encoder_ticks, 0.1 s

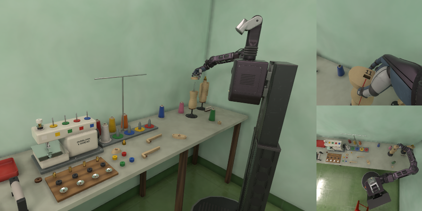R joints 24 108 -43 85 139 -35 -1, 420 -526 355, 21 44 -87, 90 -44 0, 35, tips 13 6 105, 13 70 105, 5 38 53, -9 35 47, -18 35 43. Torso joints 761. Base. Camera 107 1169 625, 34 -89 -30, -93 -37 5
2323,3274,1554,3012,3632,1647,2036,35,13,6,105,13,70,105,5,38,53,-9,35,47,-18,35,43,761,0,0,2048

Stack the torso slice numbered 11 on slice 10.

2327,3263,1535,3013,3630,1665,2027,20,14,23,104,14,55,104,5,38,53,-9,36,47,-18,35,43,761,0,0,2048
